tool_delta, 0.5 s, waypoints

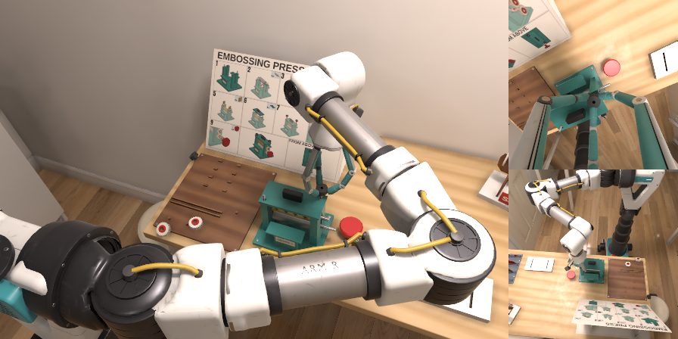R 84 773 611, -8 99 -8, 19 -6 -98, 22, tips 0 -16 199, 16 9 199, -15 9 199. Base. Camera 936, -7 75 66, 100 9 0

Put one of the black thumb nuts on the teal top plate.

R500500502500500500485t500509497i487494496m516493495 B500501500
